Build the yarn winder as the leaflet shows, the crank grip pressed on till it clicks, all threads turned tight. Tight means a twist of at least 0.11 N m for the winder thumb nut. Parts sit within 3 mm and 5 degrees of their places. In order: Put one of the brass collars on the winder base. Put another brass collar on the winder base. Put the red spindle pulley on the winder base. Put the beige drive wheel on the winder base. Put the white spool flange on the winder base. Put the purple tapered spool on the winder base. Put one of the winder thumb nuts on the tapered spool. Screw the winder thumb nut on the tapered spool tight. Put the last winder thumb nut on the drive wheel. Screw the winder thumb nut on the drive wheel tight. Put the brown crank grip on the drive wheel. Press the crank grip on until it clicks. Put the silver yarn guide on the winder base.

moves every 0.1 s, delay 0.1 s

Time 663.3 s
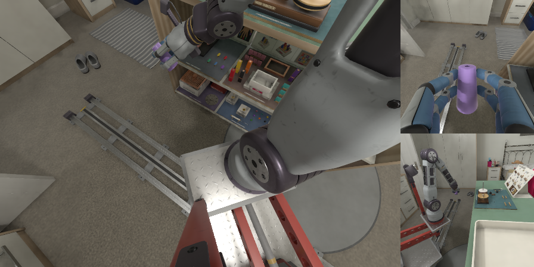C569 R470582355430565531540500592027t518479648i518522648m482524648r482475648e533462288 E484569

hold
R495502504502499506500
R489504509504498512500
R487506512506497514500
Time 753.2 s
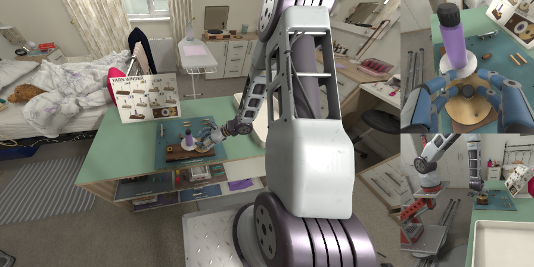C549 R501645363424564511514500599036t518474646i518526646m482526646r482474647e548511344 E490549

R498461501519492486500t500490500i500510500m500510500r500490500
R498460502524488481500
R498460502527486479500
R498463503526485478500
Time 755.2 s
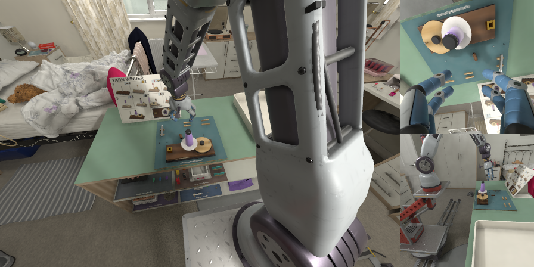C549 R478615378502598522400502499057t518463646i518536646m482536646r482464647e512484309 E490549

R485542510477480497500
R491546508479484500500
R495548505485489501500
R499549504493495501500
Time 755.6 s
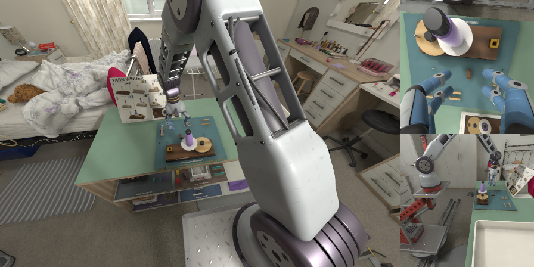C549 R472632381506599490405503469057t518463646i518536646m482536646r482464647e502504328 E490549

R500544503
R500535502
R500523501500500500500
R500510501
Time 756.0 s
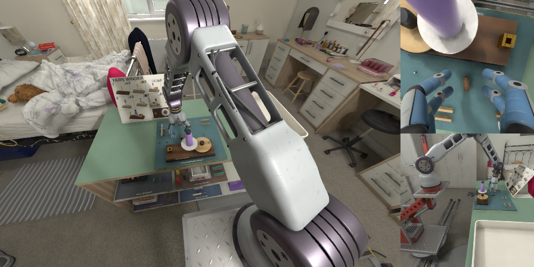C549 R471652382506598484406500465057t518463646i518536646m482536646r482464647e498520338 E490549

hold
hold
hold
R501507499t500503500i500497500m500497500r500503500
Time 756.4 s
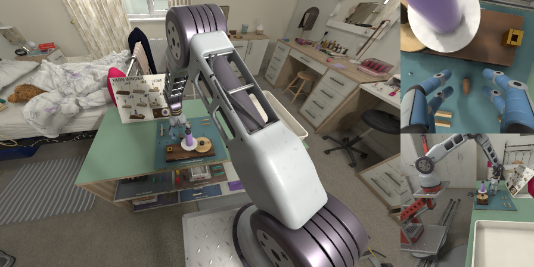C549 R471654382506598483406500465057t518463646i518536646m482536646r482464647e498520338 E490549

R503515499t500507500i500493500m500493500r500507500
R502517499500501500500t500510500i500490500m500490500r500510500
R501514500t500511500i500489500m500489500r500511500
R500511500t500511500i500489500m500489500r500512500
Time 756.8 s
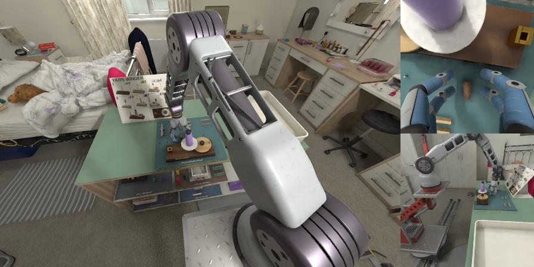C549 R472659381506598483406500466041t518471647i518529647m482529647r482471647e497524340 E490549

R500509500t500511500i500488500m500488500r500512500
Rt500511500i500488500m500488500r500512500
R500501500t500502499i500497499m500497499r500504499
Rt500508497i500488495m500488495r500513495
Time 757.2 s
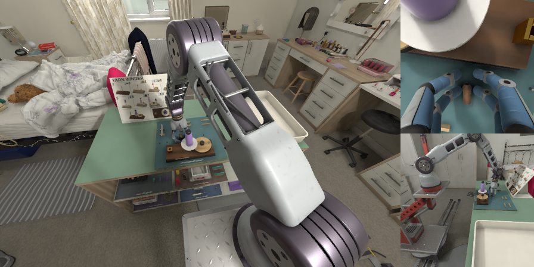C549 R472662382506598484406500466014t518485647i518516647m482516647r482484647e497526341 E490549

Rt500514493i500479490m500479490r500523489
Rt500520491i500473487m500472486r500529485
Rt500513494i500482491r500527486
Rt500506498i500493497m500481492r500519492
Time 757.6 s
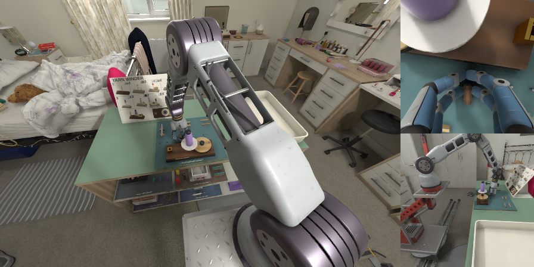C549 R472662381506598484406500466000t518493643i518504642m482514645r482487645e497526341 E490549

Rt500498501i500503501m500491497r500509497
Rt500494502i500509503m500497499r500503499
Rt500494502i500508503m500497499
Rt500499500i500500501m500490497r500509497
Rt500510496i500486494m500480492r500520491
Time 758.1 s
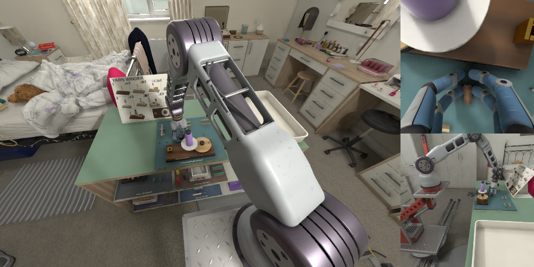C549 R472662382506598484406500466007t518488645i518511644m482515646r482486646e497526341 E490549

Rt500517492i500477488m500472486r500528486
Ri500482490
Rt500507496i500490494m500478489r500523489
Rt500500499i500499500m500487495r500513495
Rt500493502i500509503m500497499r500503499
Rt500493502
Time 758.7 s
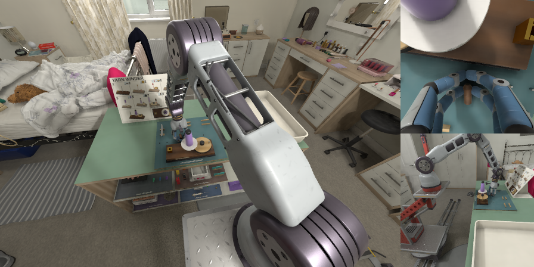C549 R472662382506598484406500466000t518492643i518505642m482514646r482486646e497526341 E490549

Rt500495502
Rt500506498i500492497m500485494r500515494
Rt500515493i500480490m500475488r500525487
Rt500516492i500478488m500472486r500528485
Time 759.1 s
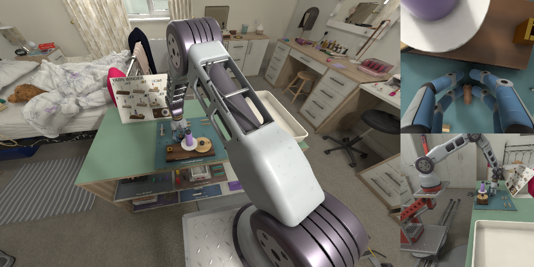C549 R472662382506598484406500466001t518490644i518508643m482515646r482486646e497526341 E490549

R501494501498502500500t500509496i500487493m500475488r500525488
R504482502495508499500t500501500i500498499m500485494r500515494
R508472504490516498500t500494502i500508503m500495498r500505498
R511470503485524497500t500493502i500510504m500497499r500503499
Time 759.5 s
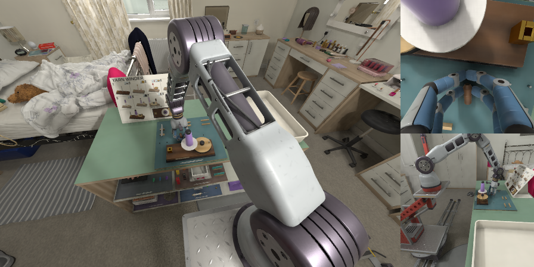C549 R473659382506598480404500471000t518493643i518504641m482514646r482487646e498525341 E490549

R512473502482529498500i500508503
R512476500480531500500t500504499i500495498m500487495r500513495
R512479499480530503500t500513494i500481491m500477489r500523489
R512481498481529505500t500516492i500477488m500472486r500528485
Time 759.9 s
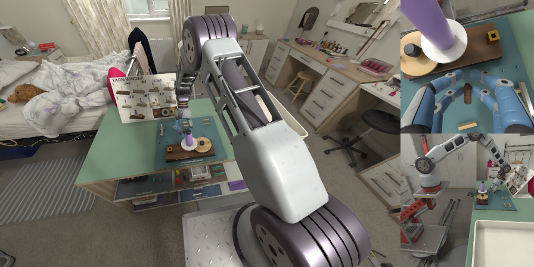C549 R477646382495590456401500511008t518487644i518512644m482515646r482486646e507525346 E490549

R512482497483529506500t500511494i500484491
R511484497484528508500t500505498i500493497m500480491r500520491
R511484497485527510500t500498501i500503501m500490496r500510496
R512486497486527511500t500493503i500510504m500497499r500503499
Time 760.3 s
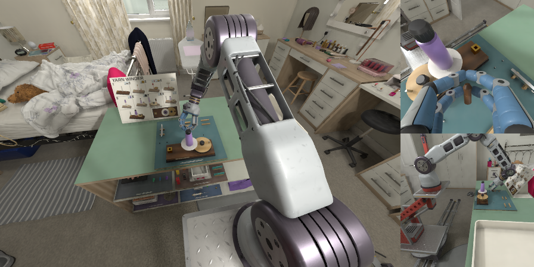C549 R481637380462573443417500556000t518493642i518504641m482514645r482487646e523525351 E490549

R513486495488526512500
R513487495489526513500t500498501i500503502m500493498r500507498
R514487495490525513500t500509496i500488494m500482492r500519492
R514489494492525514500t500517492i500477488m500472486r500528486
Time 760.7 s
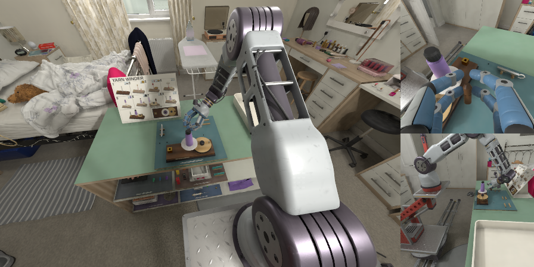C549 R485631379433556451441500581009t518487645i518512645m482515646r482486646e534522351 E490549

R515490492494525515500i500480489
R516491491495524515500t500508496i500488494m500476488r500524488
R516493490496524515500t500501499i500498499m500485494r500515493
R517495489497524515500t500494502i500508503m500495498r500505498
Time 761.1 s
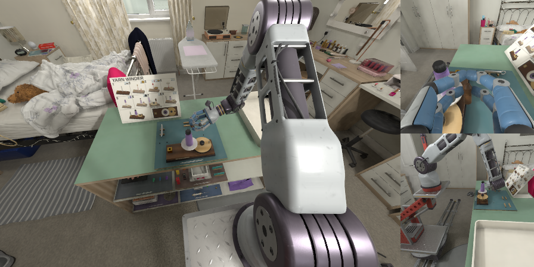C549 R491626376409535476475500597000t518493642i518504641m482514645r482487646e546519350 E490549

R519498488499523515500t500493503i500509504m500497499r500503499
R519501488501523515500m500497499
R519504487502523515500t500504498i500495498m500487495r500513495
R520508486503523515500t500513494i500482491m500477489r500523489
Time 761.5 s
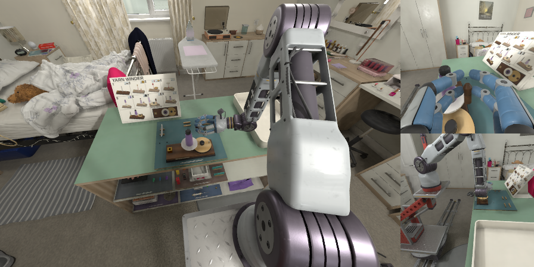C549 R498624372401513510510500599009t518487645i518512645m482515646r482486646e558522351 E490549

R521513486504523514500t500516492i500477488m500472486r500528486
R522519485505522513500t500511495i500484492
R523522486505517510500t500505498i500493497m500480492r500520491
R522521488t500498501i500503501m500490496r500510496
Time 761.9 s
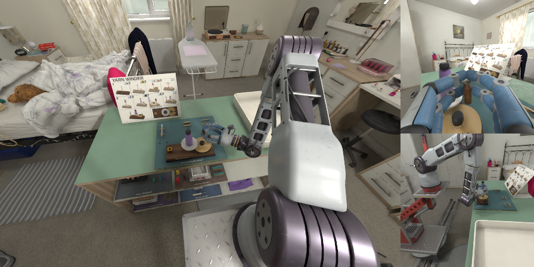C549 R507629367410492543543500590000t518493642i518504641m482514645r482487646e567540356 E490549

R516515491501502502500t500493503i500510504m500497500r500503500
R508508496t500493502m500497499r500503499
Rt500498500i500503501m500493497r500507497
Rt500509496i500488494m500482492r500519492
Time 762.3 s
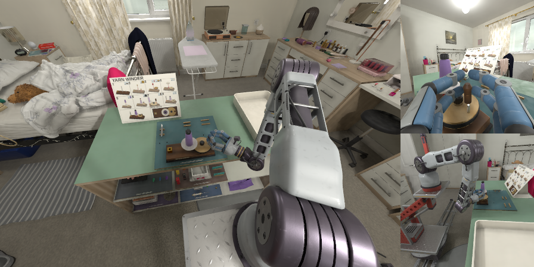C549 R515635364414486550550500586008t518488645i518511645m482515646r482486647e576552357 E490549

Rt500517492i500477487m500472485r500528485
Ri500480490
Rt500508496i500487494m500475488r500525487
Rt500501499i500497499m500484493r500516493
Rt500494502i500507503m500494498r500506498
Rt500493503i500510504m500497499r500503499
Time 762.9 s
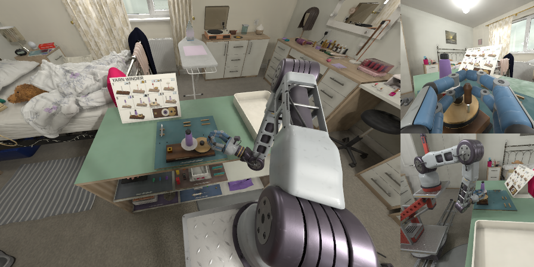C549 R515635364414487549550500587000t518492643i518505642m482514645r482487646e576552357 E490549

Ri500508503
Rt500503499i500497499m500488496r500512496
Rt500512495i500483492m500478490r500522490
Rt500516492i500477488m500472486r500528485
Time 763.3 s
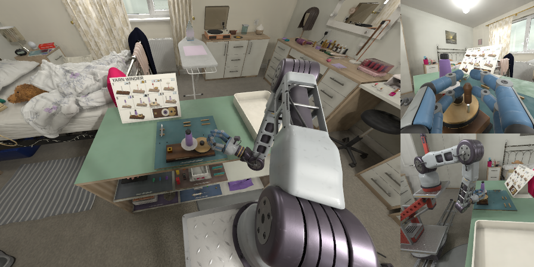C549 R515635364414487549550500587004t518489644i518510644m482515646r482487646e576552357 E490549

Rt500512494
Rt500506497i500492496m500479490r500521490
Rt500498501i500502501m500489496r500511496
Rt500493503i500510504m500497499r500503499
hold
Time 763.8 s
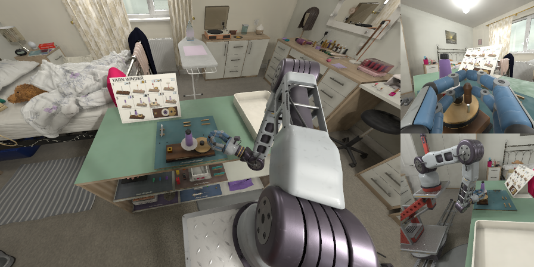C549 R515635364414487549550500587000t518492643i518506642m482514646r482487646e576552357 E490549

Rt500497501i500504502m500494498r500506498
Rt500508496i500489495m500483493r500517492
Rt500516492i500478488m500473487r500527486
Rt500515493i500479489m500472486r500527486
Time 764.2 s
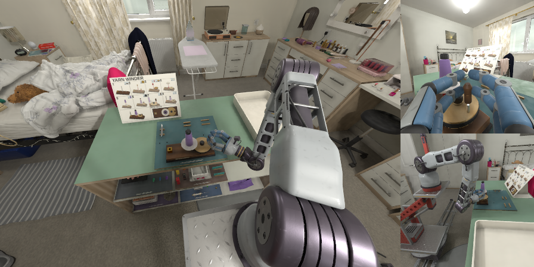C549 R515635364414487549550500587000t518493642i518505641m482514646r482487646e576552357 E490549

Rt500509496i500487493m500475487r500525487
Rt500501499i500497499m500484493r500516493
Rt500494502i500506503m500494498r500506498
Rt500492503i500509504m500497499r500503499
Rt500494502
Rt500503499i500497499m500488496r500512496
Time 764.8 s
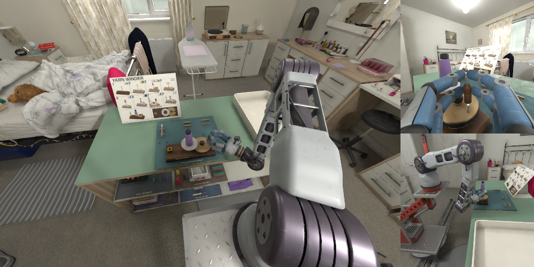C549 R515635364414487549550500587007t518487645i518510644m482515646r482486646e576552357 E490549

Rt500513495i500483492m500478490r500522490
Rt500517492i500477487m500472485r500528485
Rt500512494i500483490m500473486
Rt500505497i500492495m500479490r500521490
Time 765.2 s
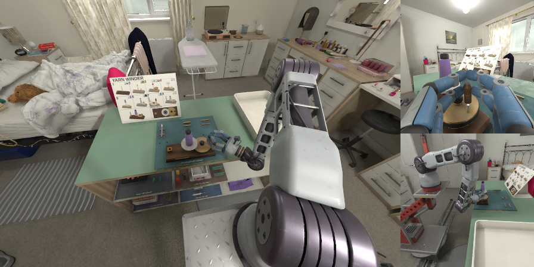C549 R515635364414487549550500587000t518493643i518504641m482514646r482487646e576552357 E490549

Rt500498501i500502501m500489496r500511496
Rt500493503i500510504m500497500r500503500
Rm500497499r500503499
Rt500497501i500504502m500494498r500506498
Rt500508496i500489495m500483492r500517492
Rt500516492i500477488m500473486r500527486
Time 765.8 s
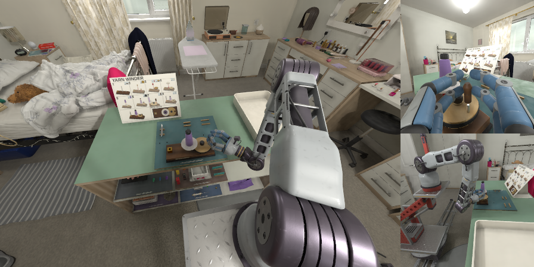C549 R515635364414487549550500587009t518487645i518512645m482515646r482486646e576552357 E490549

Rt500515493i500479489m500473486r500528485
Rt500509496i500487493m500475488r500525487
Rt500502499i500497498m500484493r500516493
Rt500494502i500507503m500494498r500506498
Rt500492502i500510503m500497499r500503499
Rt500494502i500508503
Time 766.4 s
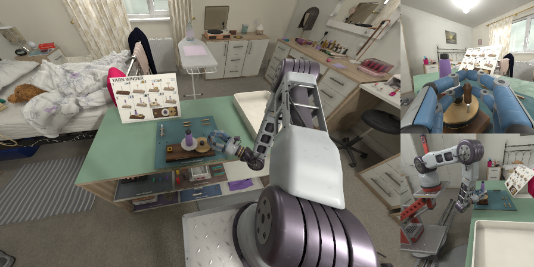C549 R515635364414487549550500587001t518490643i518507643m482515646r482486646e576552357 E490549

R500500500499500499500t500503500i500497499m500488496r500512496
R499502500498500498500t500513495i500483492m500478490r500522489
R499503501498500497500t500517492i500477488m500472486r500528485
R499504501499500497500t500512494i500483491m500473486
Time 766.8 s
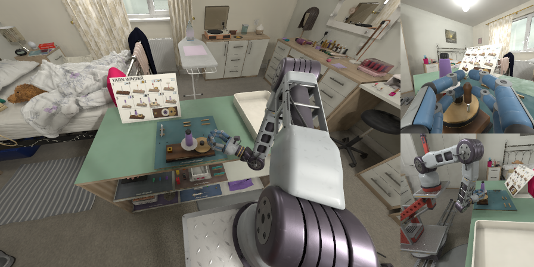C549 R514636364414489550550500587000t518493643i518505641m482514646r482487646e576551357 E490549

R499503500t500503498i500494498m500482492r500518492
R500504500t500496501i500504502m500492497r500508497
R500504500t500493503i500509504m500497499r500503499
R500503500
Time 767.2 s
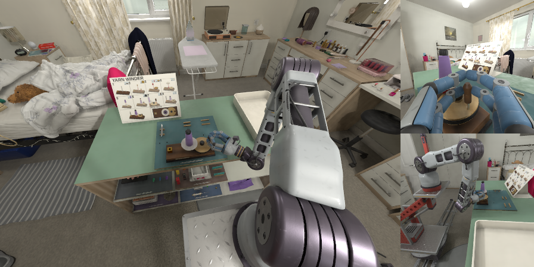C549 R514637364414491550550500587000t518491643i518506642m482514646r482486646e576552357 E490549

R500503500t500501500i500501500m500491497r500509497
Rt500511495i500486493m500480491r500520491
Rt500517492i500477488m500472486r500528486
Rt500512494i500482490
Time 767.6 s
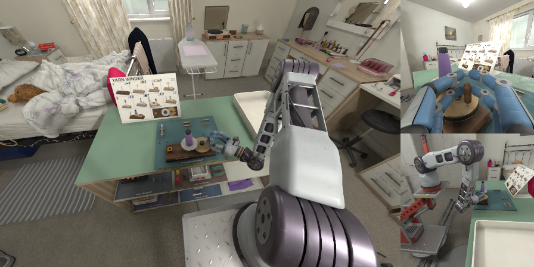C549 R514638364414491550550500587000t518491643i518508643m482514646r482486646e576553357 E490549

Rt500507497i500490495m500478490r500523489
Rt500499500i500499500m500487495r500513495
Rt500492502i500509504m500497499r500503499
Rt500493502m500497499
R500502500
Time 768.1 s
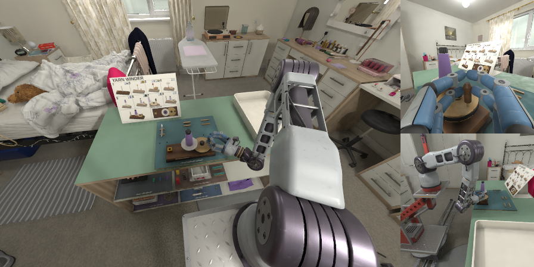C549 R514638364414491550550500587006t518487644i518510644m482515646r482486646e576553357 E490549

R500504500t500507498i500492496m500485494r500515494
R500506499t500515494i500480490m500475488r500525488
R500506499t500516492i500478488m500472485r500528485
R500505500t500511495i500485492m500473486r500527486
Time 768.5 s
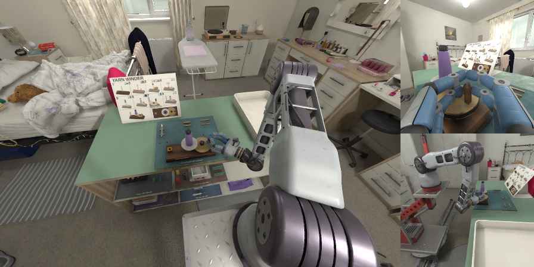C549 R514641364414491550550500587000t518493643i518504641m482514646r482487646e576555358 E490549

R500502500t500503498i500495498m500482492r500518492
Rt500496501i500505502m500492497r500508497
Rt500492503i500510504m500497499r500503499
hold
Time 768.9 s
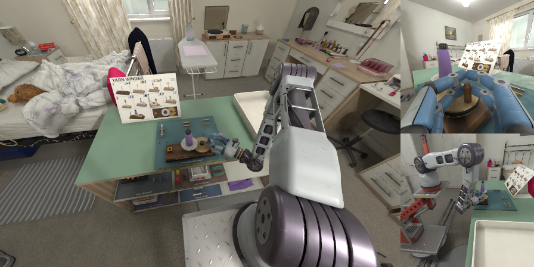C549 R514641364414491550550500587000t518491643i518506642m482514646r482487646e576556358 E490549

Rt500487503i500512504m500506500r500495499
Rt500491501i500511502m500505499
Rm500505499r500495499
Ri500504500m500505500r500493500
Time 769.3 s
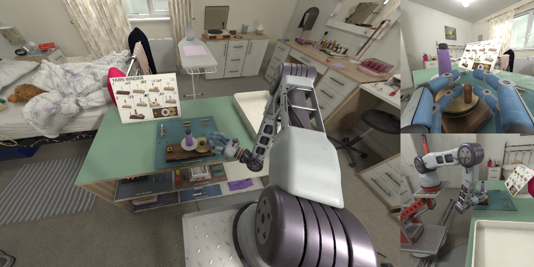C549 R514641364414491550550500587025t518478646i518520647m482519645r482483645e576555358 E490549

Rm500502501r500496501
hold
Rt500501500i500499500r500500501
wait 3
R499493500
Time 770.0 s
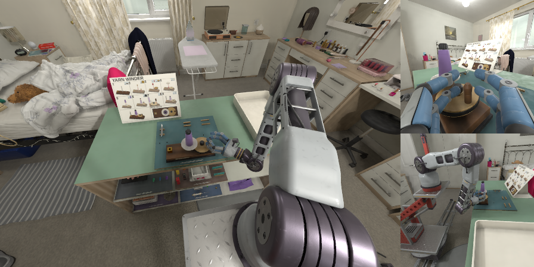C549 R514641364414491550550500587026t518479646i518521646m482521646r482478646e576555358 E490549

R499486501
R499483501
R499485500
R500491500
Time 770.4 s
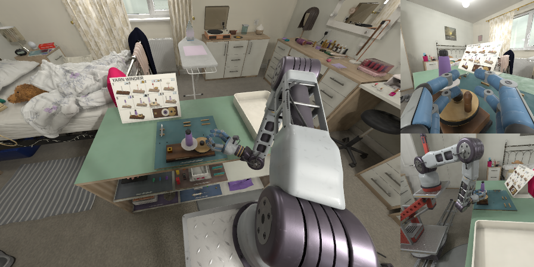C549 R514635364414491550550500587026t518479646i518521646m482521646r482478646e575549357 E490549

R500497500
hold
hold
R500501500i500499500r500501500
R500502500t500504500i500495500m500496500r500504500
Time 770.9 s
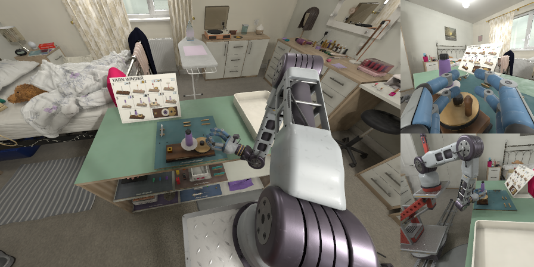C549 R514634364414491550550500587026t518479646i518521646m482521646r482478646e575548356 E490549

R500502500
R500502500i500495500r500504500
R500502500t500504500i500495500m500496500r500504500
R500503500i500495500r500504500
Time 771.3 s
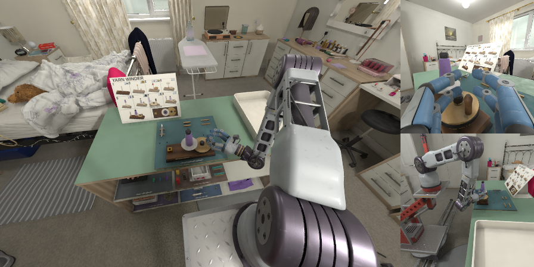C549 R514635364414491550550500587017t518483646i518516646m482518646r482482646e575549357 E490549

R500506500t500504500i500495500m500496500r500504500
R500510500t500504500i500495500m500496500r500504500
R500511500i500495500m500496500r500504500
R500509500t500504500i500495500m500499500r500504500
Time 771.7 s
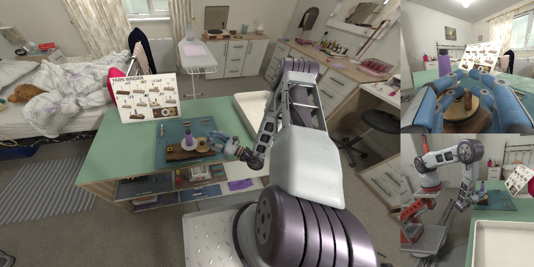C549 R514638364414491550550500587006t518488646i518510647m482514646r482487646e575552357 E490549

Rt500504501i500495500m500501500r500499500
R500501499i500496500r500500499
R500493499t500504500m500499499
R500487500t500503499i500495498m500494498r500506498
